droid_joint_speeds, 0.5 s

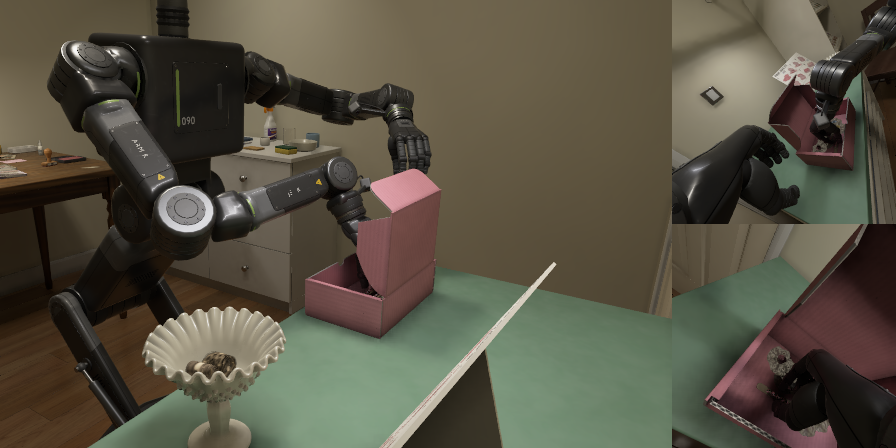R joints 50 7 -69 90 17 -89 68, 470 49 801, -9 0 -100, 100 -1 -9, 6, tips 15 32 124, 16 62 126, 6 44 73, -10 40 65, -21 39 60. L joints 38 72 -35 118 94 -45 -19, 437 234 981, 19 -24 -95, -60 74 -31, 40, tips 15 -19 124, 21 -75 125, 4 -74 125, -12 -75 122, -28 -77 109. Torso joints 297. Base. Camera 883 -808 1209, -48 83 -29, 86 51 3

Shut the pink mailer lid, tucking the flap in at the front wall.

[0.10, 0.04, -0.01, 0.19, 0.00, -0.13, 0.04, 0.93, 0.000, 0.000, 0.000, 0.000, 0.000, 0.000, 0.000, 0.000, 0.000, 0.000, -0.003, 0.003, 0.000, 0.000, 0.000, 0.00, 0.00, 0.00, 0.00, 0.00, 0.00, 0.00, 0.58, 0.000, 0.000, 0.000, 0.000, 0.000, 0.000, 0.000, 0.000, 0.000, 0.000, 0.000, 0.000, 0.000, 0.000, 0.000, 0.001, 0.000, 0.000, 0.000]
